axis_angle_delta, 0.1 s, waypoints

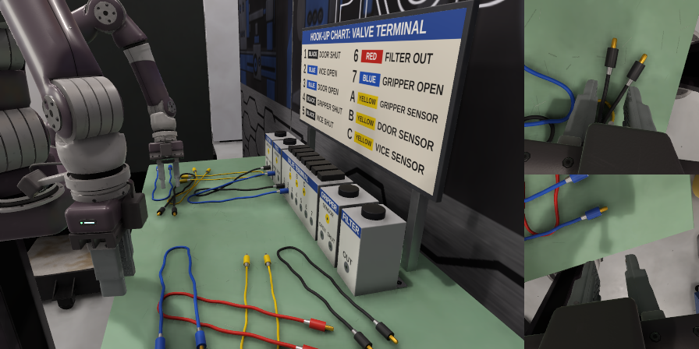R 249 -432 165, 0 0 -100, -18 -98 0, 30. L 306 116 77, 1 -38 -93, -100 -2 -1, 30. Base. Camera 345 -841 448, 23 91 -35, 97 -25 -1

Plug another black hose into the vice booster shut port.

right position: 0.0 0.0 0.0; rotation: -0.42 -0.86 0.30 0.4
left position: 0.3 -1.8 -2.1; rotation: 0.10 0.00 1.00 1.0
base: 0.0 0.0 0.0
